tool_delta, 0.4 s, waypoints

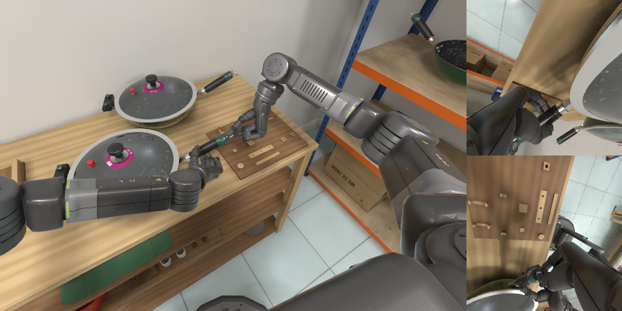R -3 480 481, -87 45 -19, 49 83 -26, 0, tips 15 41 124, 17 49 125, 6 45 62, -10 43 56, -22 42 51. L -97 529 453, -13 2 99, -46 -89 -4, 24, tips 15 -27 124, 24 -66 126, 5 -65 125, -10 -43 55, -22 -42 51. Base. Head -22 50. Camera 634, 0 77 64, 100 0 0

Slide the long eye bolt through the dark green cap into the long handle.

R501500501t501509497i501492497m500500500r500500500l501500500 L500500500500500500485t502485496i499506498m500510496r500501500l500500500 B500500500
